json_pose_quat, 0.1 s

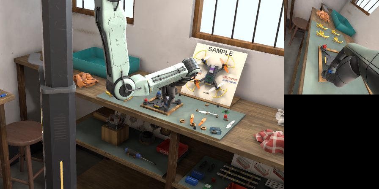R 423 208 70, -1 2 -100, -17 98 2, 2, tips 19 40 148, 22 68 150, 8 54 76, -14 51 67. Base. Camera -202 -1378 838, 27 88 -40, 96 -27 6
{"arm": {"position": [0.423, 0.208, 0.070], "rotation": [0.006, 0.088, -0.996, -0.012], "gripper": 0.002, "thumb": [0.019, 0.040, 0.148], "index": [0.022, 0.068, 0.150], "middle": [0.008, 0.054, 0.076], "ring": [-0.014, 0.051, 0.067]}, "base": [0.000, 0.000, 0.000]}

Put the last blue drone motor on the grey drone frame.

{"arm": {"position": [0.425, 0.210, 0.070], "rotation": [0.006, 0.088, -0.996, -0.011], "gripper": 0.000, "thumb": [0.021, 0.056, 0.143], "index": [0.025, 0.052, 0.144], "ring": [-0.014, 0.051, 0.068]}}
